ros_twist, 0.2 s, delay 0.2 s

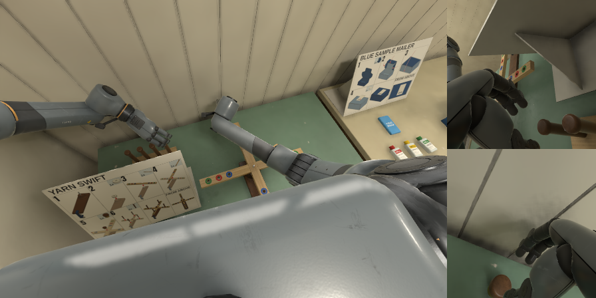R 616 -133 85, 1 1 -100, 98 -19 1, 49, tips 16 14 124, 26 79 125, 6 79 125, -15 79 121. L 510 147 179, 16 -33 -93, 83 55 -5, 48, tips 17 -14 124, 26 -79 125, 6 -79 125, -15 -79 121. Base. Head -14 64. Camera 110 -15 791, 42 -11 -90, -25 -97 0

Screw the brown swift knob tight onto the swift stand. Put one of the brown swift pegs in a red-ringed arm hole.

right_twist: {linear: {x: -0.025, y: 0.000, z: -0.088}, angular: {x: 0.00, y: 0.00, z: 0.00}}
right_gripper: {position: 0.049}
right_thumb: {thumb_x: 0.000, thumb_y: 0.000, thumb_z: 0.000}
right_index: {index_x: 0.000, index_y: 0.000, index_z: 0.000}
right_middle: {middle_x: 0.000, middle_y: 0.000, middle_z: 0.000}
right_ring: {ring_x: 0.000, ring_y: 0.000, ring_z: 0.000}
left_twist: {linear: {x: -0.019, y: 0.021, z: -0.098}, angular: {x: 0.00, y: 0.00, z: 0.00}}
left_gripper: {position: 0.037}
left_thumb: {thumb_x: 0.000, thumb_y: -0.015, thumb_z: 0.000}
left_index: {index_x: -0.005, index_y: 0.022, index_z: 0.000}
left_middle: {middle_x: 0.000, middle_y: 0.010, middle_z: 0.000}
left_ring: {ring_x: 0.000, ring_y: 0.018, ring_z: 0.000}
cmd_vel: {linear: {x: 0.000, y: 0.000}, angular: {z: 0.00}}
head: {pan: 0.00, tilt: 0.00}
